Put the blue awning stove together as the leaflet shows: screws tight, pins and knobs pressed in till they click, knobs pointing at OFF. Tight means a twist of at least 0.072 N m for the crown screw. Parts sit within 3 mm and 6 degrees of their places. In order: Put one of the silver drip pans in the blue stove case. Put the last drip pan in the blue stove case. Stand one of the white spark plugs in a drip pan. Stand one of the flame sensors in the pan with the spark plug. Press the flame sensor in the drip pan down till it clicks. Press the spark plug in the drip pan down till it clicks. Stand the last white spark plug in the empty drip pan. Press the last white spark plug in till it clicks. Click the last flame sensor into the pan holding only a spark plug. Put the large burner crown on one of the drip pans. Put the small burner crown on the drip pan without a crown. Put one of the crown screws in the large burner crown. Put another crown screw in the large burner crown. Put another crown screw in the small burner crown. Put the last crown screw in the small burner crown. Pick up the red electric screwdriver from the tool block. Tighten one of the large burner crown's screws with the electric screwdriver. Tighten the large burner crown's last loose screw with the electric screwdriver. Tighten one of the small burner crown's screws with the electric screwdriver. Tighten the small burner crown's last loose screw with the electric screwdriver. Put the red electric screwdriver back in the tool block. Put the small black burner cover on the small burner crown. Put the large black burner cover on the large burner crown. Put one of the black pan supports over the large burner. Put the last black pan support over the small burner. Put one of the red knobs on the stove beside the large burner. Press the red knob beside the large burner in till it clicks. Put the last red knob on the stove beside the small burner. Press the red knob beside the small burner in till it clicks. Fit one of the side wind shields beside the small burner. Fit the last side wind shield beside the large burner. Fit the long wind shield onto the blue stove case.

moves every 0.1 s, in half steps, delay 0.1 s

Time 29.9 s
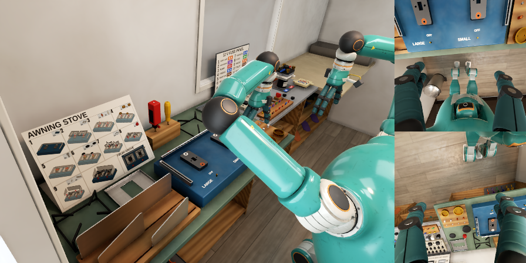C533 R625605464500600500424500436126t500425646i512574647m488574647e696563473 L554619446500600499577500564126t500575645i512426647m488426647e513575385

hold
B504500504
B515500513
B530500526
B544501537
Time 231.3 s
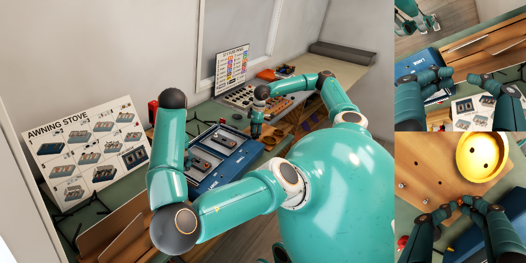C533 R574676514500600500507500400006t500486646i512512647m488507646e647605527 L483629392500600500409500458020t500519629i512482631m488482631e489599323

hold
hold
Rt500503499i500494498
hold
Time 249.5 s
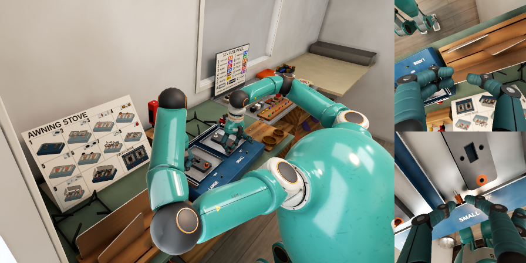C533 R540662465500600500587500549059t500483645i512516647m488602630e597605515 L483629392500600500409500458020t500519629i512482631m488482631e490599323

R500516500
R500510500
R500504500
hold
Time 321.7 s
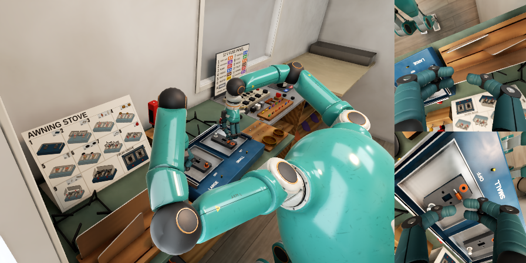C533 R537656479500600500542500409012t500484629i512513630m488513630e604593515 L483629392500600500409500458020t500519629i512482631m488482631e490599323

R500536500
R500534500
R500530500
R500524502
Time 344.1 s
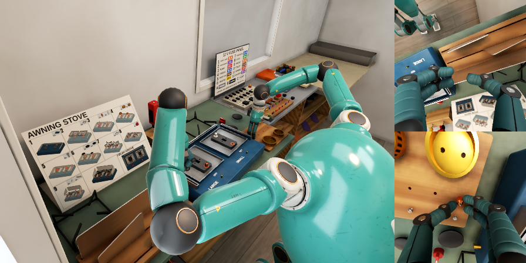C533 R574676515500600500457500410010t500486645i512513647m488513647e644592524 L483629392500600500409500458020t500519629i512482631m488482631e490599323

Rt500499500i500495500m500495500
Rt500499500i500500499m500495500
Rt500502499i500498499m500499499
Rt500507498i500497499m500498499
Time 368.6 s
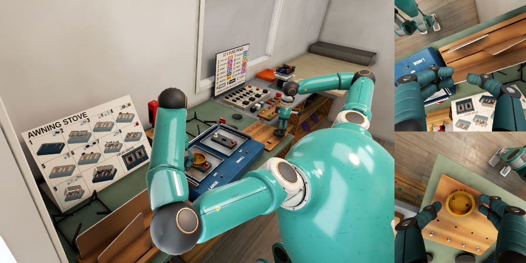C533 R610676526500600500481500402070t500456645i512543646m488542646e682597514 L483629392500600500409500458020t500519629i512482631m488482631e490599323

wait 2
R500500500
Rt500504500i500496500m500496500
Rt500505500i500495500m500495500
Rt500505500i500495500m500495500
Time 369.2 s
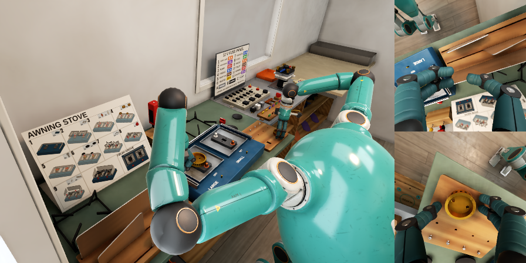C533 R610677526500600500481500402069t500456645i512542647m488542646e681597514 L483629392500600500409500458020t500519629i512482631m488482631e490599323

Rt500505500i500495500m500495500
Rt500505500i500495500m500495500
Rt500505500i500495500m500495500
Rt500505500i500495500m500495500
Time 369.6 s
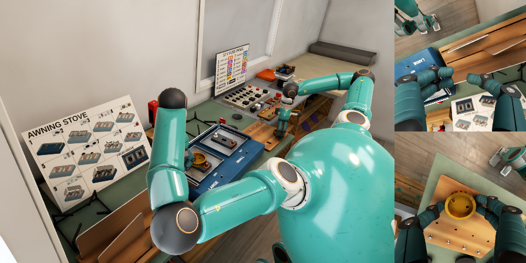C533 R610677526500600500481500402057t500463645i512536647m488536646e681597514 L483629392500600500409500458020t500519629i512482631m488482631e490599323

Rt500505500i500495500m500495500
Rt500499500i500495500m500500501
Rt500503500i500498500m500498500
Rt500510498i500494499m500493499
Rt500517496i500490498m500488497
Rt500518495i500488497m500487497
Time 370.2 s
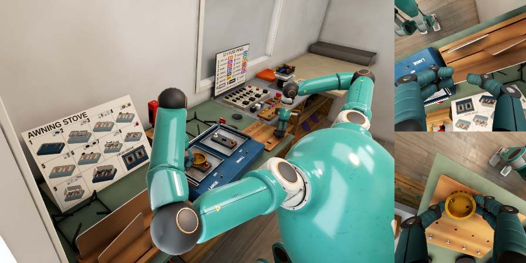C533 R610677526500600500481500402049t500466645i512532647m488533647e681597514 L483629392500600500409500458020t500519629i512482631m488482631e490599323

Rt500518496i500486497m500486497
hold
Rt500517496
hold
R500496500
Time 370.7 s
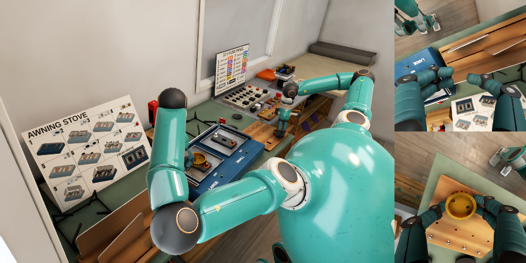C533 R610677526500600500481500402048t500467645i512532647m488532647e681597514 L483629392500600500409500458020t500519629i512482631m488482631e490599323

R496480498
R490462496
R470450484
R448446472500498500500
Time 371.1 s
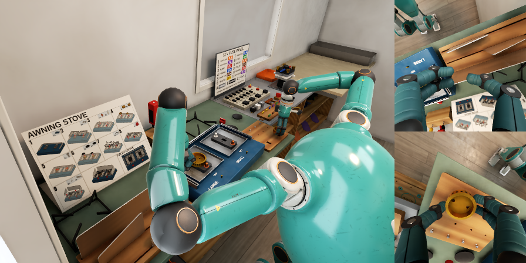C533 R608671525500600500481500402048t500467645i512532647m488532647e682596514 L483629392500600500409500458020t500519629i512482631m488482631e490599323

R432440466
R426438462500498500500e436470520
R426440460e430464516
R422442460500498500500e426466514
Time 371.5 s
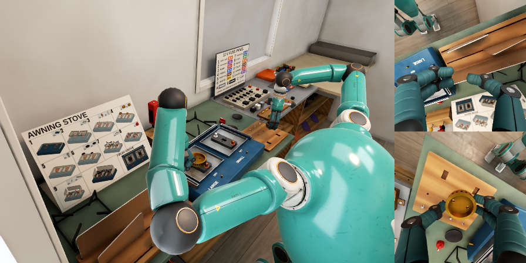C533 R594658517500600500483501402048t500467645i512532647m488532647e671592518 L483629392500600500409500458020t500519629i512482631m488482631e490599323

R418454458e418470512
R414464456500498500500e414470508
R410476454e408470502
R410488452500498502500e402480498
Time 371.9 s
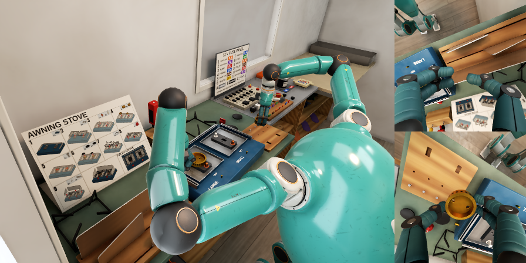C533 R576649508501600501484501401048t500467645i512532647m488532647e653584520 L483629392500600500409500458020t500519629i512482631m488482631e490599323

R408496452e402486494
R408500454500498500500e402488488
R408498454500498500500e402490480
R410498454500498502500
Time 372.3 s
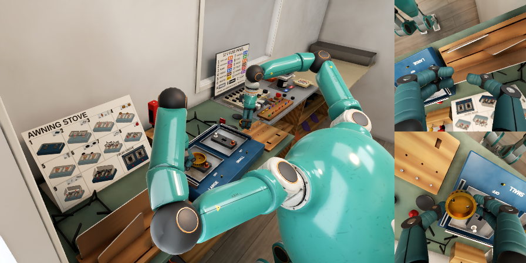C533 R556649497501600500486501401048t500467645i512532647m488532647e630580519 L483629392500600500409500458020t500519629i512482631m488482631e490598323

R418504456500498502500
R430508462
R446514472
R460518480
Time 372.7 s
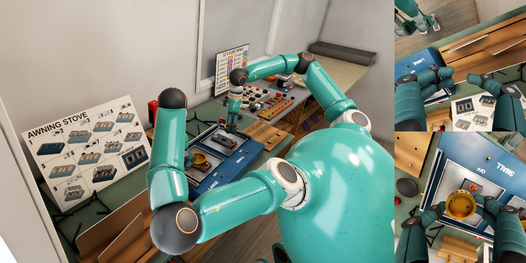C533 R539650487501600500487500401048t500467645i512532647m488532647e611581513 L483629392500600500409500458020t500519629i512482631m488482631e490599323

R480514490
hold
hold
hold
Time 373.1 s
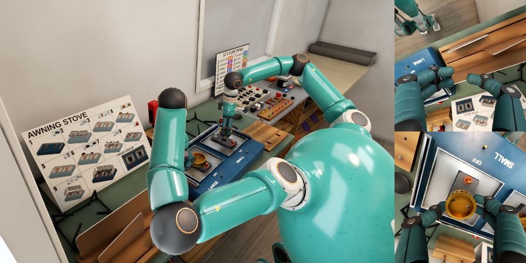C533 R535652485500600500486500401048t500467645i512532647m488532647e605582511 L483629392500600500409500458020t500519629i512482631m488482631e490599323

R500500500500498500500
hold
hold
R500516502500494500500
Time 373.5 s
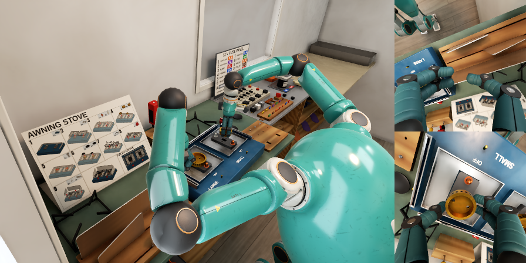C533 R535652485500600500487500401048t500467645i512532647m488532647e605582511 L483629392500600500409500458020t500519629i512482631m488482631e490599323

R498532502500488500500
R498534502500490500500
R500526502
R502522502
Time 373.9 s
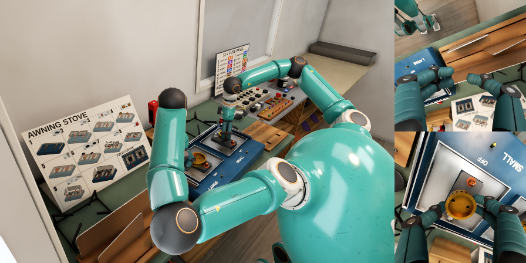C533 R535658486500600500493500400048t500467645i512532647m488532647e605585512 L483629392500600500409500458020t500519629i512482631m488482631e490599323

R500520500
R502516500
R502506500
hold
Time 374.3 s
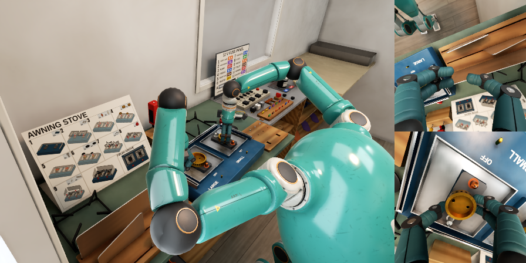C533 R535662486500600500493500400048t500467645i512532647m488532647e604587513 L483629392500600500409500458020t500519629i512482631m488482631e490599323

hold
Rt500509498i500493499m500493499
Rt500499500i500499500m500499500
Rt500498500i500502500m500502500
R502500500500500498500t500498500i500503500m500503500
Rt500497500i500504500m500504500
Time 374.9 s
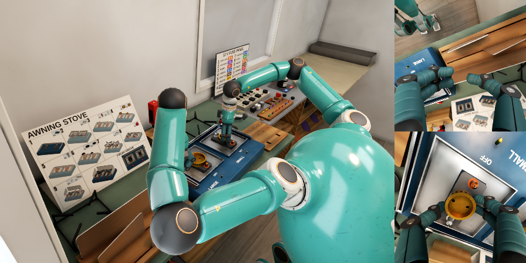C533 R535662486500600500493500400051t500465645i512532647m488533647e604587513 L483629392500600500409500458020t500519629i512482631m488482631e490599323

Rt500493500i500508500m500508500
Rm500506500
Rt500496500
hold
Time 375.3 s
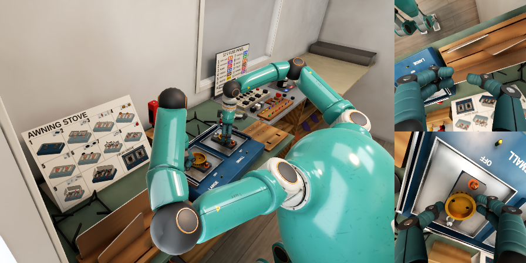C533 R535662486501600500493500400063t500459645i512539647m488540647e604587513 L483629392500600500409500458020t500519629i512482631m488482631e490599323

hold
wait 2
R500482500
R500466500
R500460500e506476492
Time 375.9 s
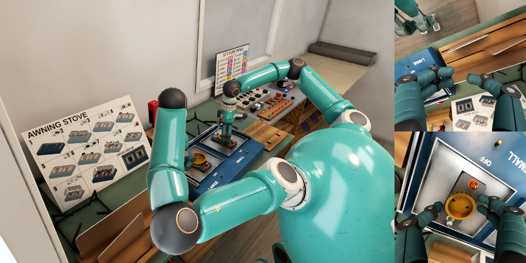C533 R535660486501600500493500400065t500458645i512541647m488541647e604587513 L483629392500600500409500458020t500519629i512482631m488482631e490599323

R500464500
R500480498
hold
R500500500
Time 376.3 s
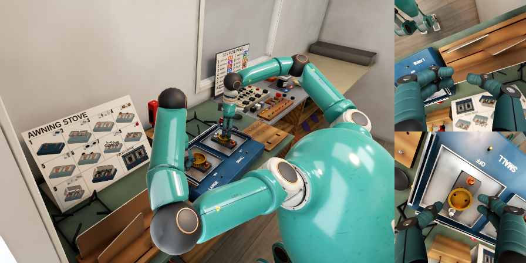C533 R535653486501600500493500400065t500458645i512541647m488541647e605583511 L483629392500600500409500458020t500519629i512482631m488482631e490599323

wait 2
Rt500495502i500505501m500505501
Rt500484503i500516502m500516502
Rt500475502i500524501m500526501
Rt500473499i500524500m500527499
Ri500519498m500519498
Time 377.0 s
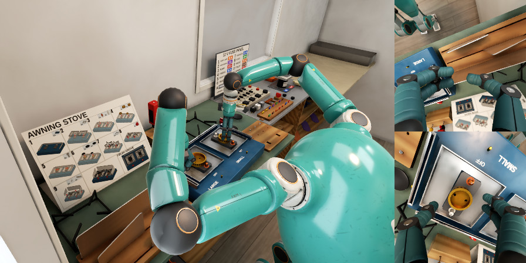C533 R535653486501600500493500400094t500444648i512555649m488555649e605583511 L483629392500600500409500458020t500519629i512482631m488482631e490599323

Rt500490497i500511498
hold
hold
R500472500t500504500i500497500m500496500
